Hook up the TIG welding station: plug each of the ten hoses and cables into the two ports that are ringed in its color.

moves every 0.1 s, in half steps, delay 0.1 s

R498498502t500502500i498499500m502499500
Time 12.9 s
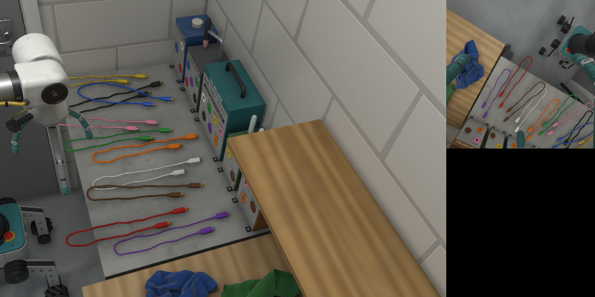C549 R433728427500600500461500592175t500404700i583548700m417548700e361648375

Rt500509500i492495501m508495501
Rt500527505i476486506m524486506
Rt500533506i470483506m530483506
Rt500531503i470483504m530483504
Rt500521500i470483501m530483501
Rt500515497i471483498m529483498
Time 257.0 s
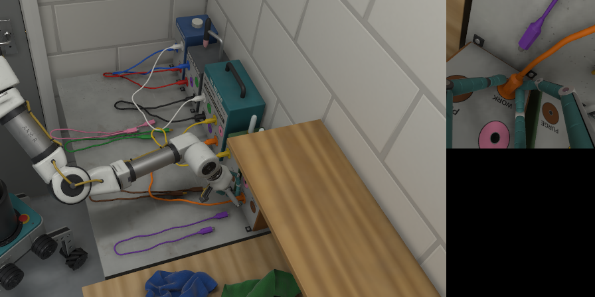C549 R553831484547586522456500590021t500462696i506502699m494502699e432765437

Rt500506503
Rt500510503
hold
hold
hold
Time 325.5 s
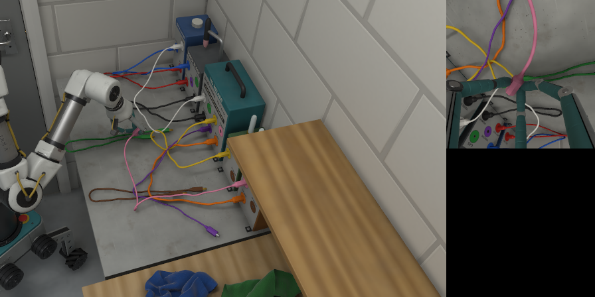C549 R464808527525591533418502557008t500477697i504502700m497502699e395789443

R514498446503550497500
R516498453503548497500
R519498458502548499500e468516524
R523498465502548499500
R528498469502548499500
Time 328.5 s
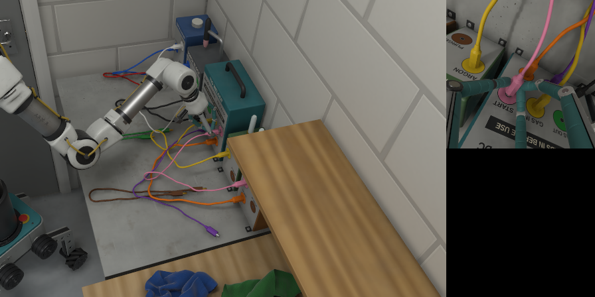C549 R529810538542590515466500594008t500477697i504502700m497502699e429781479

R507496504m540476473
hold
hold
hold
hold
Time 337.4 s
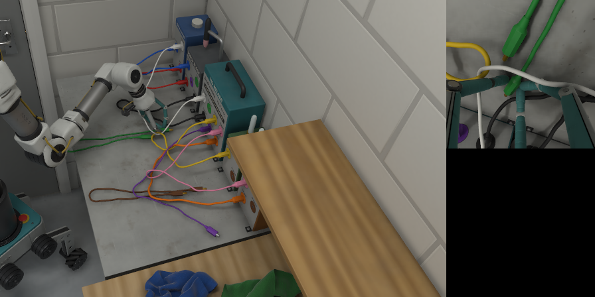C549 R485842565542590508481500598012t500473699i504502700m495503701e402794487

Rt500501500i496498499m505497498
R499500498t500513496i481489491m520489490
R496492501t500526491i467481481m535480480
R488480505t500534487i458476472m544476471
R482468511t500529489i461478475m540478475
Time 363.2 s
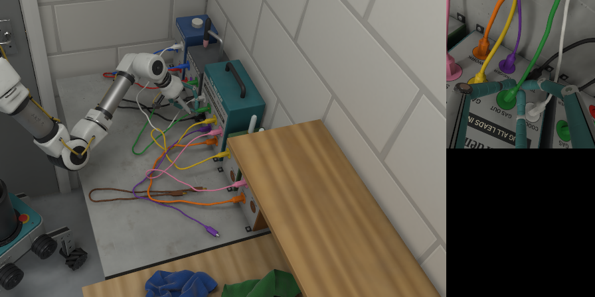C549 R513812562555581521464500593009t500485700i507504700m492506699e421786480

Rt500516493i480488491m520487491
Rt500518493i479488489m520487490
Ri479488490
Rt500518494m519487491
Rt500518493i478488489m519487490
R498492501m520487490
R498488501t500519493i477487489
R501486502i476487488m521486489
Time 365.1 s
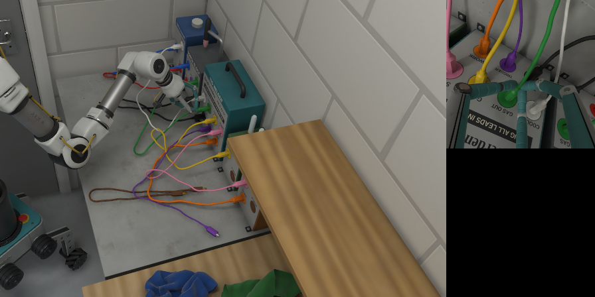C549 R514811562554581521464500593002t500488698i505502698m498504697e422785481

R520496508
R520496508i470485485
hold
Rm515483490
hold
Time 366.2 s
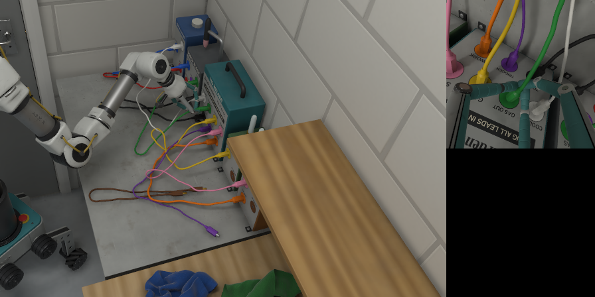C549 R516812562555581520464500593003t500491696i505497698m507505695e423785481

hold
R497492503
hold
hold
Rt500492500i502508500m485500504
Rt500494499i506509501m487499503
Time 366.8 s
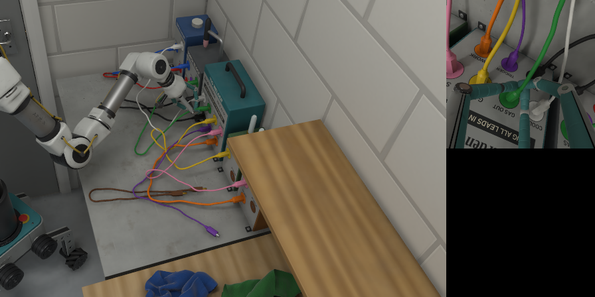C549 R516812562555581521464500593003t500491697i505497698m507505695e422785481

Rt500495498i506509501m487499503
Rt500494499i508508502m486497502
Rt500492500i506505501m485496502
Rt500488502i504503501m484497503
Rt500490502m484498502
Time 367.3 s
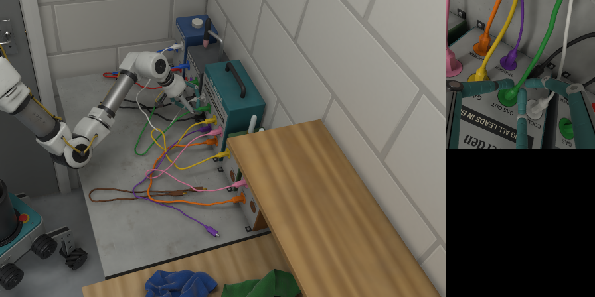C549 R516811563555581521464500593018t500479695i514508699m492505698e422785481

Rm489504501
Rt500499500m494509500
Rt500498501m501508500
R496498499t500496502m504504500
Rt500496502m504500500
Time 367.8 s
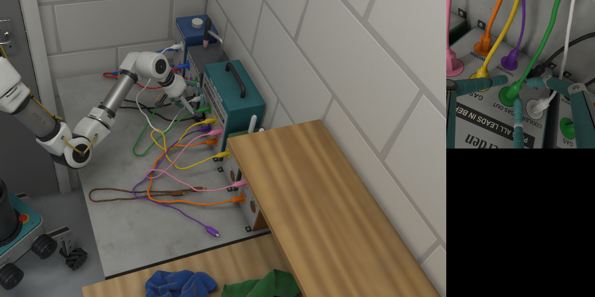C549 R516811562555581521464500593036t500470697i515509700m476511700e423785481

Rt500497501
hold
Ri492496500m508496500
Rt500499500
Ri494496500m508496500
Rm507497500
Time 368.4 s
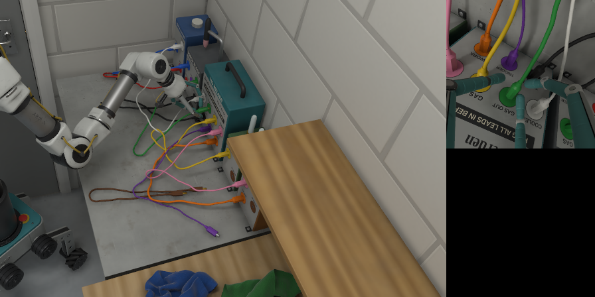C549 R516811562555581521464500593029t500465699i510506700m486508700e422785481

hold
Rm505497499
Rm505495498
Rm506494498
Rm506493497
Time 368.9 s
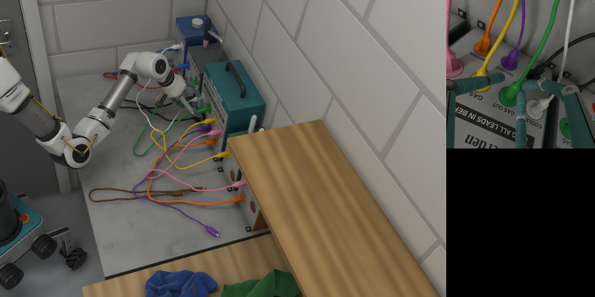C549 R516811563555581521464500593023t500464699i508504700m492506700e422785481

hold
Rm502494497
Rm500495498
Rm498496499
Rm496497500
Rm495498502
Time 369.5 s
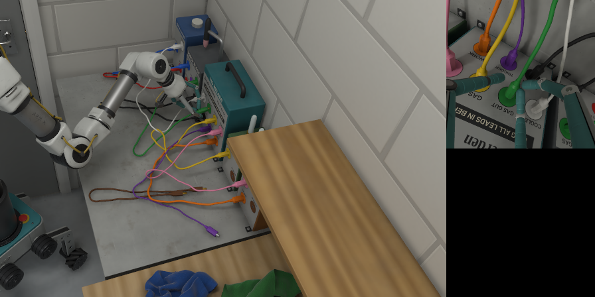C549 R516811563555581521464500593022t500464699i508504700m494504698e422785481

Rm494499502
R491496502m495499503e496502507
R486496504
R480494504m501498500
R481494501500498500500m505500499
Rm504501498
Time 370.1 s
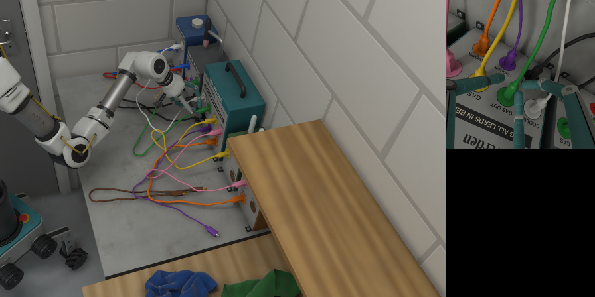C549 R514811563555581521464500593025t500464699i508504700m488503702e421786481

hold
R494496498500500500500m501501499
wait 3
R499498498t500502500i499500500
R499500496t500504500
R500502492t500504500
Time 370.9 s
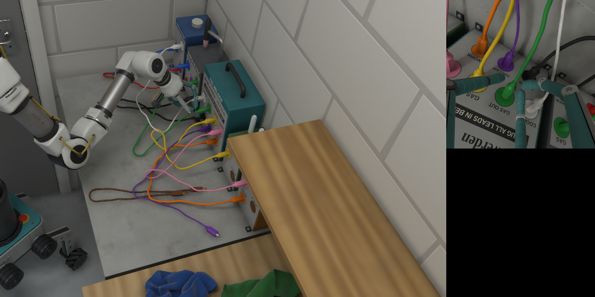C549 R513811563554581522463500593022t500465699i508504700m493505700e421786481

R500502492t500504500
Rt500504500
Rt500504500
R499498498t500504500
Rt500504500
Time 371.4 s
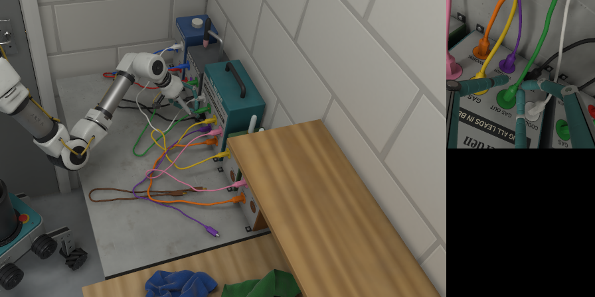C549 R513812562554581522463500593017t500472699i507504700m493505700e421786480

Rt500504500
Rt500504500m500499500
Rt500504500m500499500
Rt500504500
Rt500504500
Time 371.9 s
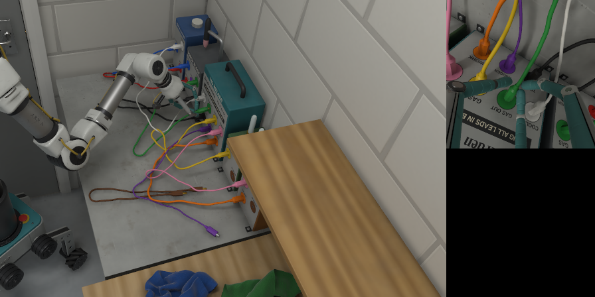C549 R513812561554581522463500593013t500478699i507504700m493505700e421786480

Rt500504500
Rt500504500
Rt500504500
Rt500500501
Rt500505498i491495496m508494496
R498494501t500510496i486492494m514491494
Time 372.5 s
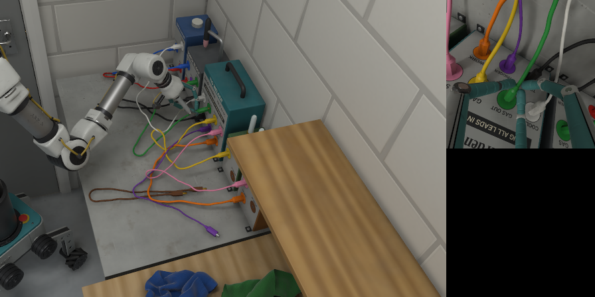C549 R513812561554581522463500593009t500484700i507504700m493505700e421786480

R499490504
R500488506t500511496i486492494m513492494
R504488507t500513496i483491493m515491493
R505490506t500515495i480489491m518489491
Rt500517494i478488489m520487490
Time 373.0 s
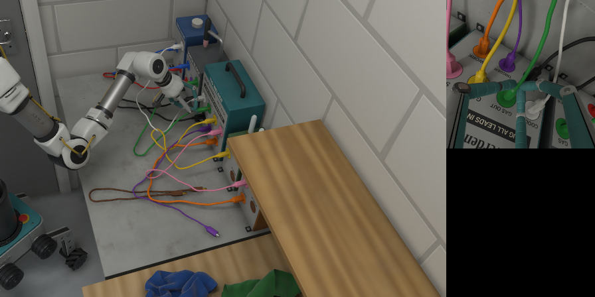C549 R513811562554581522463500593002t500486698i504502698m497503698e421786480

Rt500519493i475486487m523486488
R504494501t500521492i473485486m525484486
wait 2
R506494500
R509494498
R513494500
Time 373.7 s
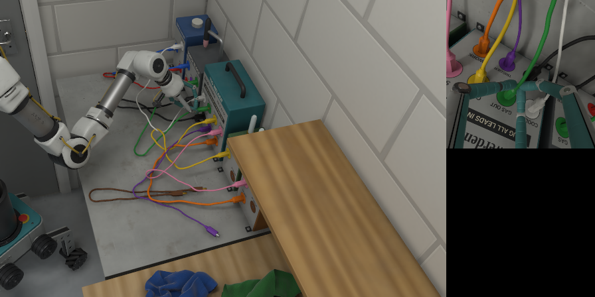C549 R513811562554581521463500593002t500487698i504502698m497503698e421786481

R514494502
R515494505
R515494505m525484486
hold
hold
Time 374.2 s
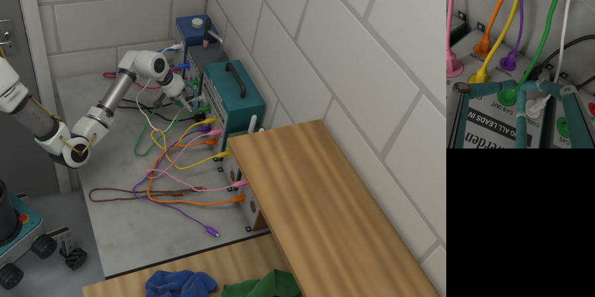C549 R514810562554582521463500593002t500487698i505502698m498503698e422785481

Ri471484485
hold
hold
R513494504
R515494505
R519494506
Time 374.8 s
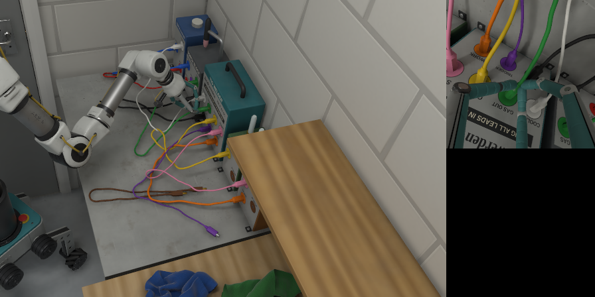C549 R515810562554582521463500593002t500487698i507502699m500503697e422785481

R519494506
R520494508
R522494511
hold
hold
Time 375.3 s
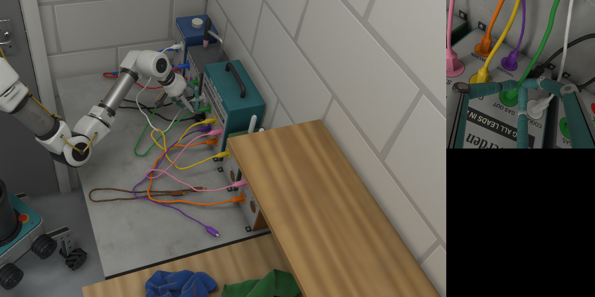C549 R516811562554582521464500593004t500487697i509502700m503503697e423784482

hold
Rt500516495i472487487m515487491
Rt500511497i479491491m508491495
Rt500505500i485495495m502494499
R513498506t500503500i487496496m500496500
R503500503t500505499i486496495
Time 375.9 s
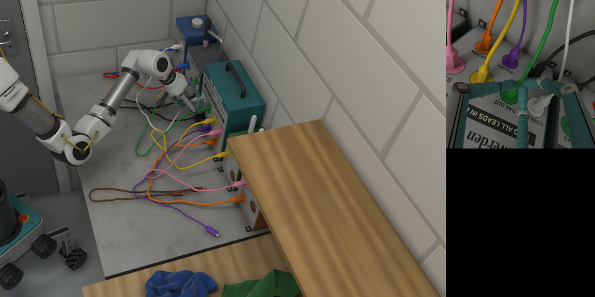C549 R516810563554582521464500593006t500486698i510502700m503503696e424784483

R496502499t500505499i487496495
R490502497
R487502496
R487502496m501495499
hold
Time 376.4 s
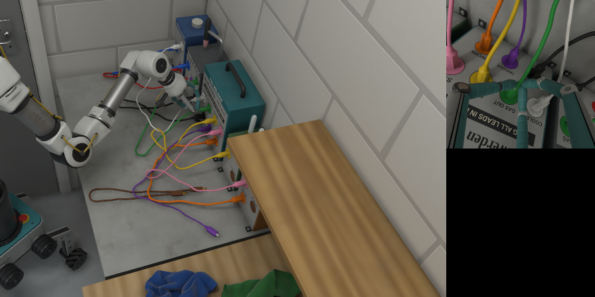C549 R516810562555581522463500593005t500486698i508503700m500504698e423785481

hold
hold
Ri489495496
Rt500507498i488495495m506494497
Rt500492500i501502500m494501502
Rt500494499
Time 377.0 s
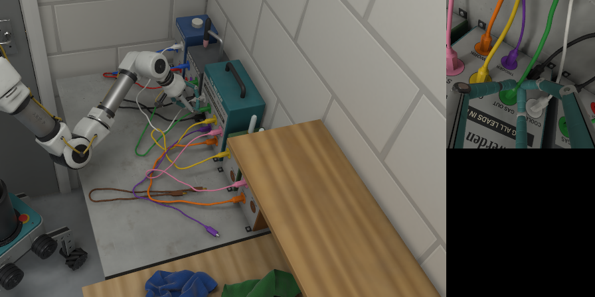C549 R515810562555581522463500593004t500486698i507502700m498503698e422785481

Rt500495498
Rt500491500
Rt500489501m497500500
Rt500487502m496500500
Rm495500500
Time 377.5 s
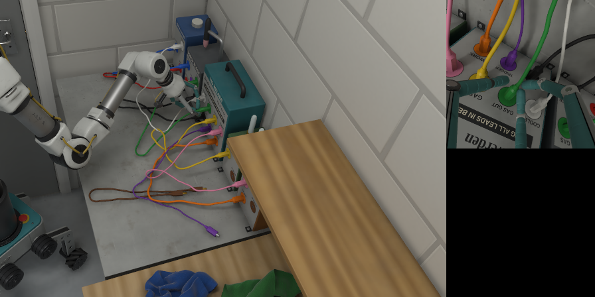C549 R515811562554581522463500593018t500471698i508504700m493505699e422785481

Rm495499500
hold
Rm498498501
Rm502498501
Rm506497501
Rm508498500
Rm510497499
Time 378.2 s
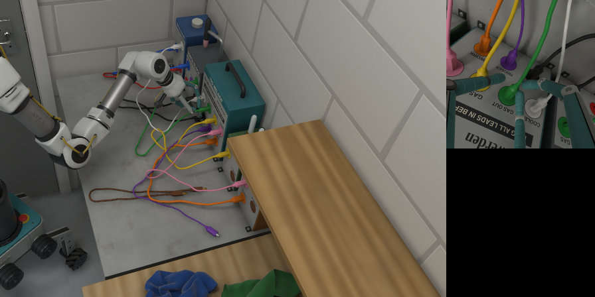C549 R515810562555581522463500593023t500465699i508504700m491505701e422785481

Rm509497497
R496494499m501499498
R490476499m497500498
R480458496500502500500m496501500
R455446484500508500500m496501501
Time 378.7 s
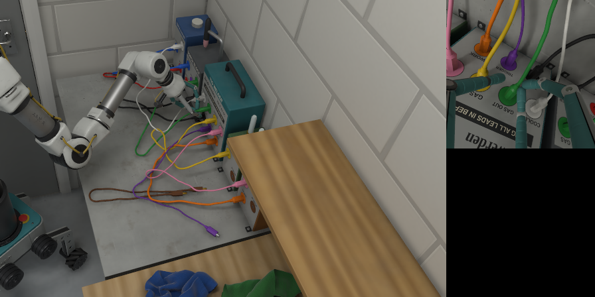C549 R515810562554581522463500593020t500465699i509504700m496503699e422785481

R433448465500516500500
R445462431500524500500
R476474401500528500500e472514467
R509486380499530502500
R528492371499530502500
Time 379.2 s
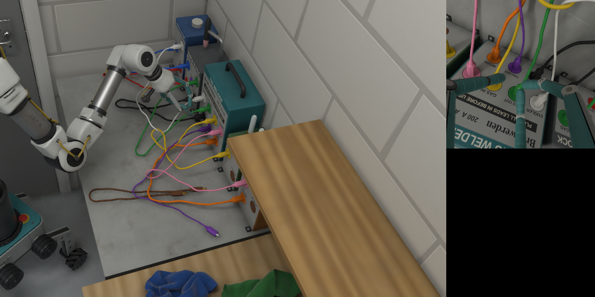C549 R507802553557581516473500596022t500465699i508504700m493504700e418787478

R538494367499530502500
R540496366500530500500
R543496365500528500500
R542496367500528500500
R542494367500528500500
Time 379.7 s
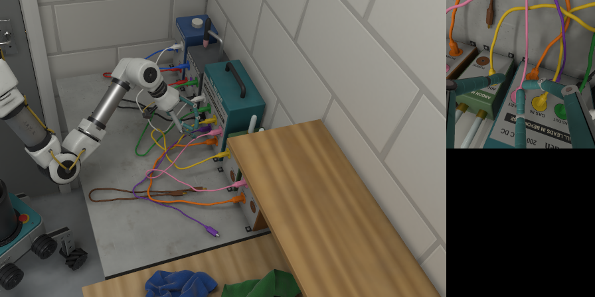C549 R514801526558582505493499600022t500465699i508504700m493504700e416788468

R542494367498530499500
R544494367498530501500
R542496367498530501500
R544496367499528502500e507488471
R542496367500528500500
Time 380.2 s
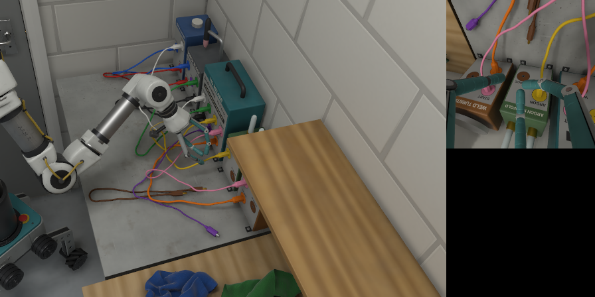C549 R523801499557582493513499599022t500465699i508504700m493504700e416786459

R542496367500528500500
R542498367500530500500
R543512371500532500500
R540534382500532500500
R528570412498532499500
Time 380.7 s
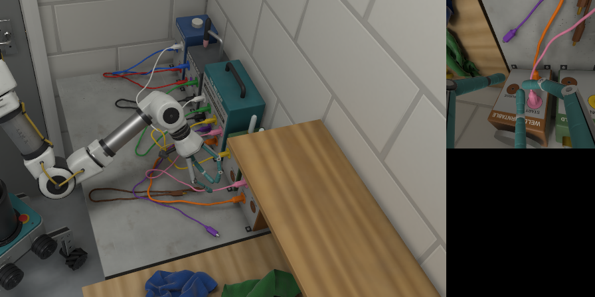C549 R532802472554583483532499595022t500465699i508504700m493504700e418783454

R517600444498532499500
R507620475498530501500
R502622492500528500500
R498604499500522500500
R498580501500518500500
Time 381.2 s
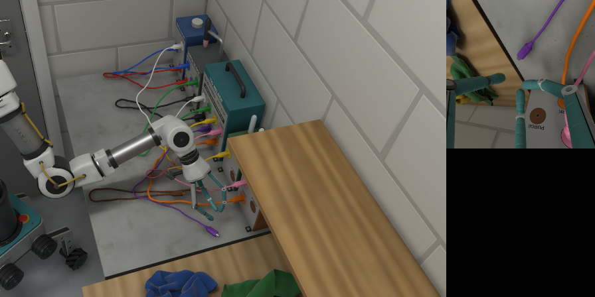C549 R536820460548583472551500586022t500465699i508504700m493504700e417785456

R496548501
R498524501
hold
hold
hold
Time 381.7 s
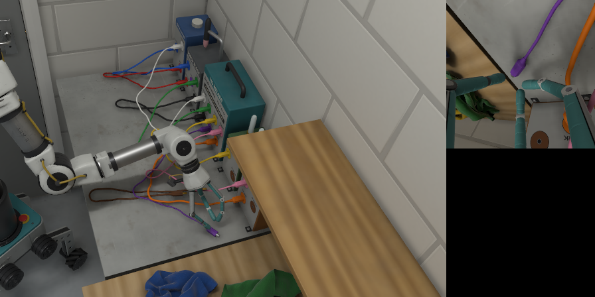C549 R536831460546583468558500582022t500465699i508504700m493504700e416786460

hold
R498512499
R498528499
R498538499
R496542499
R496538499
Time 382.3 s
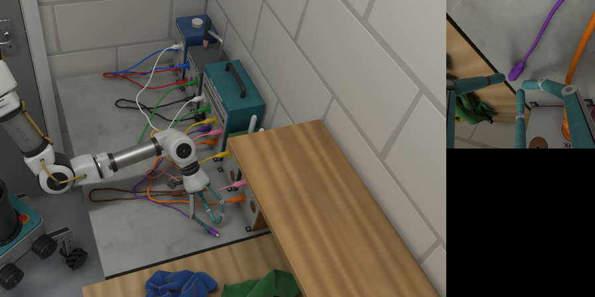C549 R536835460546583468558500582022t500465699i508504700m493504700e416786460

R496534499
R498522499
hold
hold
hold
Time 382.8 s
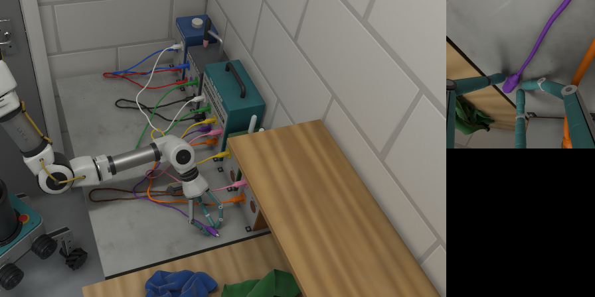C549 R536842460546583468558500582021t500465699i507504700m493504700e415787460

Ri501501500
Ri502501500
R496498499500502500500t500502501i498499501m503498500
Rt500504501i497498501m505497500
R495498496t500504500
R493498494t500506500i497498500
R492498491t500506500
